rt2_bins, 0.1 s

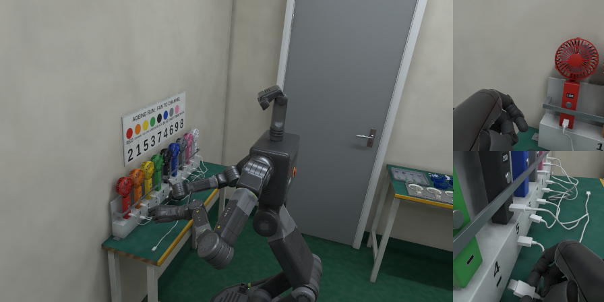R 578 -94 21, 59 -3 -81, -2 -100 3, 4, tips 18 33 106, 18 60 108, 6 44 66, -10 42 58, -21 41 53. L 442 250 161, 67 -33 -67, -67 -66 -34, 12, tips 18 -28 107, 17 -66 108, 6 -44 74, -10 -40 66, -22 -39 60. Base. Camera -256 1359 1023, 30 -87 -38, -93 -35 7

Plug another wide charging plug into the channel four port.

0 130 128 127 130 127 126 251 128 128 128 128 128 128 128 128 129 128 128 129 128 128 129 128 128 128 128 128 128 222 128 128 128 128 128 128 128 128 128 128 128 128 128 128 128 128 128 128
